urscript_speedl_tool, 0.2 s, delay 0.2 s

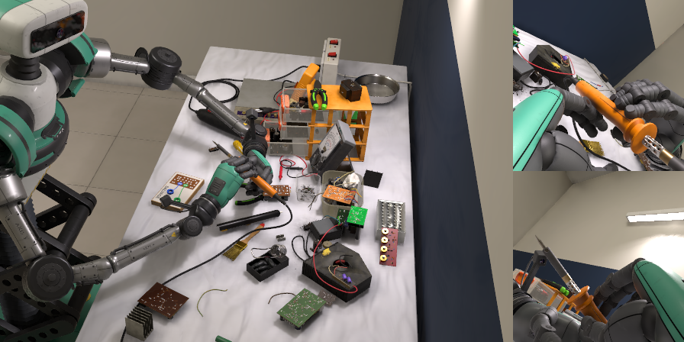R 6 1046 1409, 59 34 73, 21 -94 27, 12, tips 21 38 123, 20 67 127, 4 63 127, -13 54 121, -27 57 109. L 2 1087 1407, -59 9 -80, -80 5 59, 38, tips 15 -20 125, 23 -72 125, 7 -73 125, -10 -41 66, -21 -39 60. Base. Camera 1181, 2 59 80, 100 -4 0

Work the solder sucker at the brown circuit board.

speedl(in_tool([0.000, 0.000, 0.000, 0.00, 0.00, 0.00]), a=5) # right
rq_move(254) # right
set_thumb([0.000, 0.000, 0.000]) # right
set_index([0.000, 0.000, 0.000]) # right
set_middle([0.000, 0.000, 0.000]) # right
set_ring([0.000, 0.000, 0.000]) # right
set_little([0.000, 0.000, 0.000]) # right
speedl(in_tool([0.000, 0.000, 0.000, 0.00, 0.00, 0.00]), a=5) # left
rq_move(153) # left
set_thumb([0.000, 0.000, 0.000]) # left
set_index([0.003, -0.006, -0.001]) # left
set_middle([0.000, 0.000, 0.000]) # left
set_ring([0.000, 0.000, 0.000]) # left
set_little([0.000, 0.000, 0.000]) # left
set_base([0.000, 0.000, 0.00])
